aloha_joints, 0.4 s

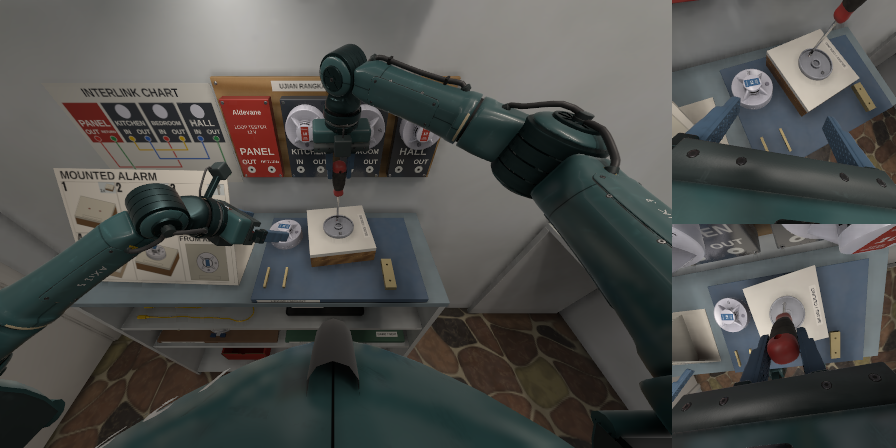R joints 93 9 -81 66 82 -94 -127, 567 -13 1064, 16 2 -99, 7 -100 -1, 32. L joints 34 53 -36 129 -127 69 21, 463 155 994, 56 -42 -71, -59 -81 2, 105. Torso joints 420. Base. Head -1 45. Camera 110 -1 1350, 71 -1 -71, -1 -100 0
[0.590, 0.916, -0.629, 2.243, -2.216, 1.200, 0.359, 0.95, 1.627, 0.149, -1.405, 1.150, 1.425, -1.644, -2.221, 0.30, 0.420, 0.000, 0.000, 0.000, -0.009, 0.785]

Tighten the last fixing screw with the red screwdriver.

[0.594, 0.915, -0.628, 2.241, -2.213, 1.204, 0.358, 0.95, 1.620, 0.141, -1.403, 1.136, 1.413, -1.643, -1.578, 0.00, 0.418, 0.000, 0.000, 0.000, -0.009, 0.785]
